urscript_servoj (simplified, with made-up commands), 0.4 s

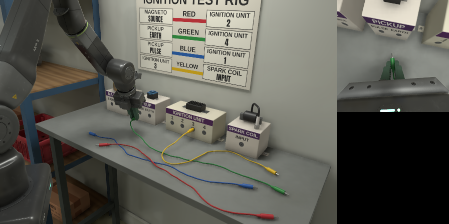R joints -48 43 94 7 20 -12, 467 368 67, 23 32 -92, 81 -58 0, 10. Torso joints 469. Camera 312 -665 496, 26 89 -37, 96 -27 2
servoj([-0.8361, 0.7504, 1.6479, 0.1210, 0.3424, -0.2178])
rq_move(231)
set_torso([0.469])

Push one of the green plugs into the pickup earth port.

servoj([-0.8690, 0.8486, 1.5816, -0.2579, 0.3205, 0.4199])
rq_move(255)
